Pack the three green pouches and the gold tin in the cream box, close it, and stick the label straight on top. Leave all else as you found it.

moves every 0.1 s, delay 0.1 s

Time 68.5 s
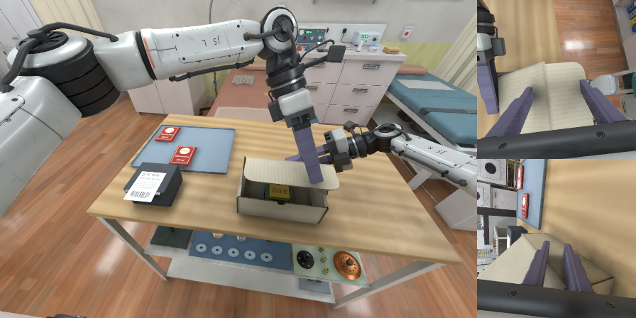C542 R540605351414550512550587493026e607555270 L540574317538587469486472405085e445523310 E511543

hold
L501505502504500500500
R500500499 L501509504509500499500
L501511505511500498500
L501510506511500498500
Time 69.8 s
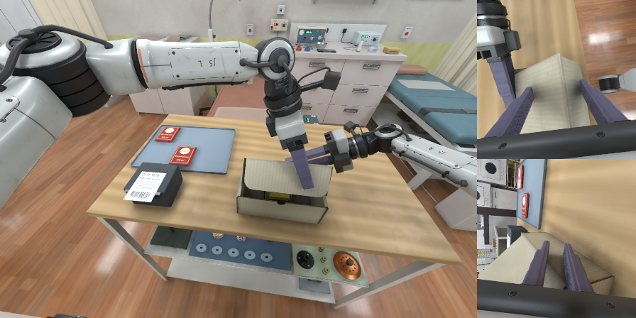C542 R540605351414550512550587493026e607555270 L541584324541590488486493401085e442523310 E511543

L500512504505500500500
L500513500509500500500
L499512498512500499500
L499512497512500498500
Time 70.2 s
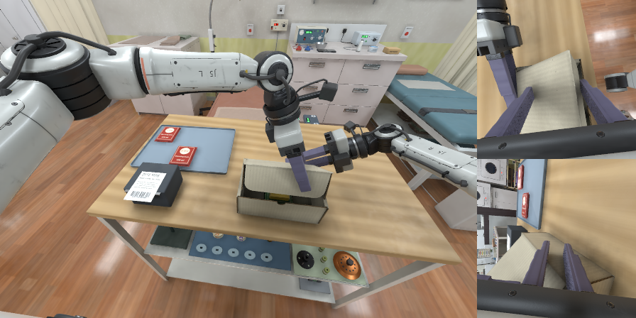C542 R540605351414550512550587493026e607555270 L542589325542591494486500401085e441523310 E511543

L500510497511500498500
L500509497509500499497
L500506498505501500509
hold
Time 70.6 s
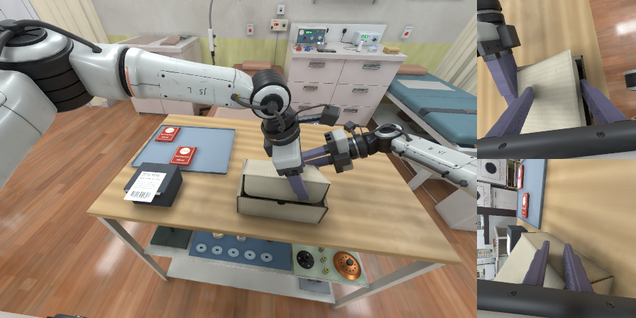C542 R540605351414550512550587493026e607555270 L542593324545589509486517402085e438520309 E511543

hold
hold
hold
hold
L499502498495500501500
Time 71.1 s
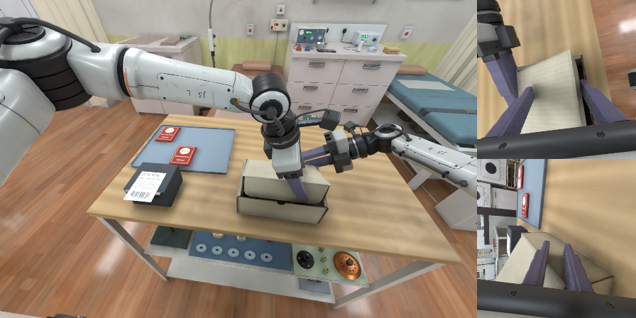C542 R540605351414550512550587493026e607555270 L542593324545589510486518403085e438520309 E511543

L499503496490500502528
L499505493489500502500
L498507489491500502500
L498507486493500502500
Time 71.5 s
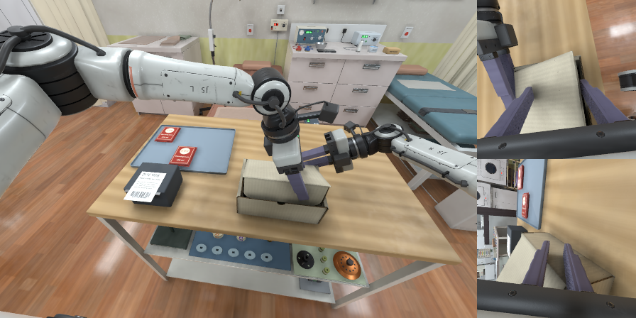C542 R540605351414550512550587493026e607555270 L541593323544590502486510401085e438522310 E511543

L498507487
L498509490495500501500
L499512494
L500512499
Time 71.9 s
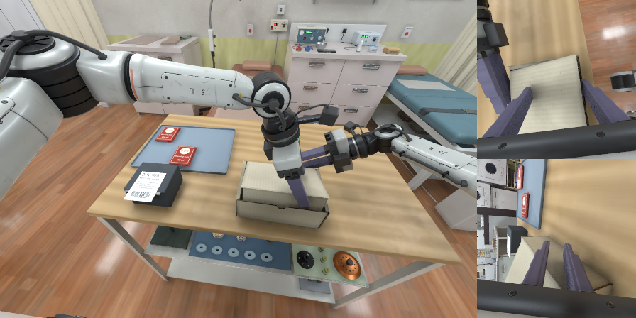C542 R540605351414550512550587493026e607555270 L541594319543590498486504401100e438523310 E511543

L500511499
L499510499
L499508500
hold
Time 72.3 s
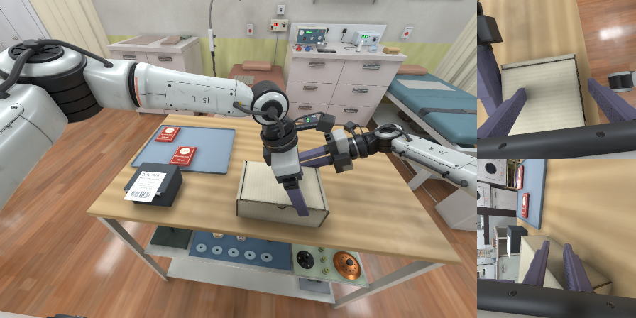C542 R540605351414550512550587493026e607555270 L541598318543590497486503401112e438525311 E511543

L500505500
hold
hold
R506495506500500500474 L494492501494496498500
R512490511502498499500 L488480501489492495460e477497498
